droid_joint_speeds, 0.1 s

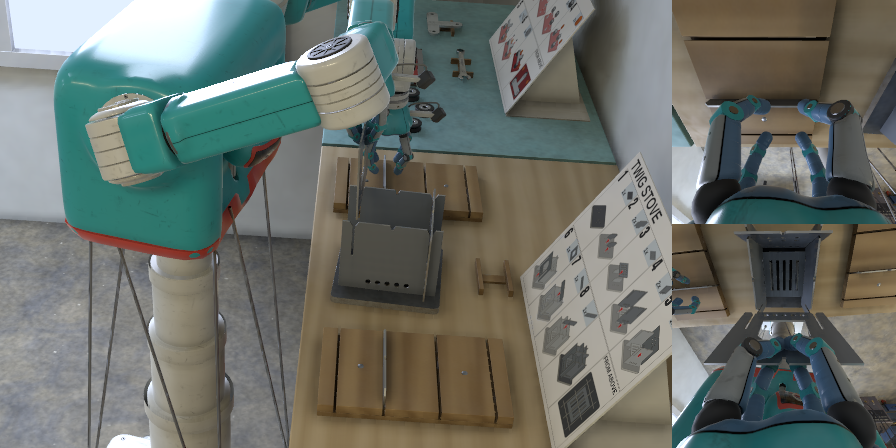R joints 114 29 -75 106 -66 84 48, 303 20 270, 1 1 -100, -62 -79 -1, 0, tips 0 -7 122, 7 0 122, 0 7 123, -7 0 123. L joints 75 77 -84 140 -98 74 46, 302 270 85, 1 1 -100, 84 -55 0, 44, tips 0 29 123, 29 0 123, 0 -29 123, -29 0 123. Torso joints 479. Base. Camera 561 -1357 1021, -18 82 -55, 97 24 5

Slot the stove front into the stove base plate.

[-0.16, -0.17, -0.13, -0.14, -0.01, 0.00, -0.08, 1.00, 0.000, 0.000, 0.000, 0.000, 0.000, 0.000, 0.000, 0.000, 0.000, 0.000, 0.000, 0.000, 0.00, 0.00, 0.00, -0.01, 0.00, 0.00, -0.01, 0.65, 0.000, 0.000, 0.000, 0.000, 0.000, 0.000, 0.000, 0.000, 0.000, 0.000, 0.000, 0.000, 0.000, 0.000, 0.000, 0.00]
